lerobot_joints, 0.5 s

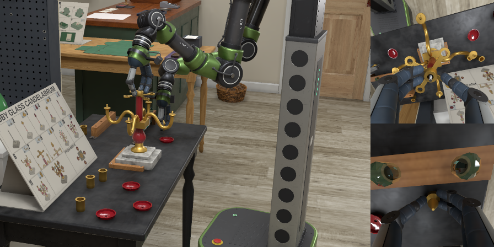R joints -44 13 71 36 -64 114, 403 166 758, 0 0 -100, 16 -99 0, 17, tips 0 -18 145, 12 16 146, -12 16 146. L joints 44 3 127 -21 -96 -152, 342 524 1001, 1 -3 -100, 16 99 -3, 32, tips 0 24 145, 12 -25 147, -12 -25 147. Torso joints 667. Base. Camera -439 2148 1491, 33 -89 -32, -93 -36 3
{"right_j1.pos": -43.5, "right_j2.pos": 13.1, "right_j3.pos": 71.3, "right_j4.pos": 36.1, "right_j5.pos": -64.1, "right_j6.pos": 114.1, "right_grip.pos": 14, "right_thumb_x.pos": 0.0, "right_thumb_y.pos": -18.0, "right_thumb_z.pos": 144.6, "right_index_x.pos": 11.5, "right_index_y.pos": 16.2, "right_index_z.pos": 145.9, "right_middle_x.pos": -11.5, "right_middle_y.pos": 16.3, "right_middle_z.pos": 145.8, "left_j1.pos": 44.0, "left_j2.pos": 2.8, "left_j3.pos": 127.2, "left_j4.pos": -21.3, "left_j5.pos": -96.5, "left_j6.pos": -151.9, "left_grip.pos": 25, "left_thumb_x.pos": 0.0, "left_thumb_y.pos": 24.3, "left_thumb_z.pos": 144.7, "left_index_x.pos": 11.5, "left_index_y.pos": -24.5, "left_index_z.pos": 146.5, "left_middle_x.pos": -11.5, "left_middle_y.pos": -24.7, "left_middle_z.pos": 146.7, "t1.pos": 666.7, "forward.pos": 0.0, "left.pos": 0.0, "turn_left.pos": 0.0}

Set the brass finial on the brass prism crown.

{"right_j1.pos": -42.8, "right_j2.pos": 12.2, "right_j3.pos": 77.0, "right_j4.pos": 35.2, "right_j5.pos": -68.5, "right_j6.pos": 117.2, "right_grip.pos": 0, "right_thumb_x.pos": 0.0, "right_thumb_y.pos": -4.8, "right_thumb_z.pos": 139.0, "right_index_x.pos": 11.5, "right_index_y.pos": 6.8, "right_index_z.pos": 142.5, "right_middle_x.pos": -11.5, "right_middle_y.pos": 5.7, "right_middle_z.pos": 142.6, "left_j1.pos": 44.0, "left_j2.pos": 2.9, "left_j3.pos": 127.3, "left_j4.pos": -21.3, "left_j5.pos": -96.6, "left_j6.pos": -152.0, "left_grip.pos": 29, "left_thumb_x.pos": 0.0, "left_thumb_y.pos": 26.1, "left_thumb_z.pos": 145.6, "left_index_x.pos": 11.5, "left_index_y.pos": -29.5, "left_index_z.pos": 146.5, "left_middle_x.pos": -11.5, "left_middle_y.pos": -26.0, "left_middle_z.pos": 146.6, "t1.pos": 666.7, "forward.pos": 0.0, "left.pos": 0.2, "turn_left.pos": 0.0}
